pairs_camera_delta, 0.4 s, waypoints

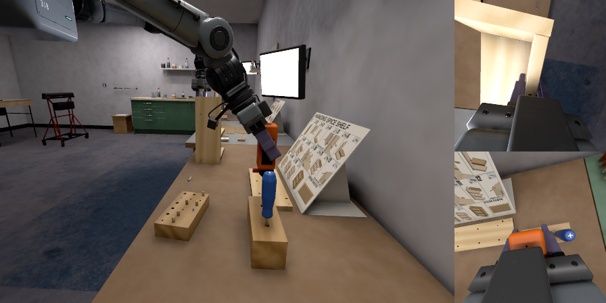R 108 -3 536, 55 81 21, -5 28 -96, 46. L -132 -236 1112, -5 100 -1, -100 -5 6, 22. Base. Camera 1227, 2 -96 -28

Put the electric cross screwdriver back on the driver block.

R: position x=+0 y=+11 z=+3 rotation rx=+0.7 ry=+0.1 rz=-0.2 grip=-10 | L: position x=+1 y=+0 z=-2 rotation rx=-0.2 ry=+1.1 rz=-0.3 grip=-22 | base forward=+0 left=+0 turn_left=+0.0
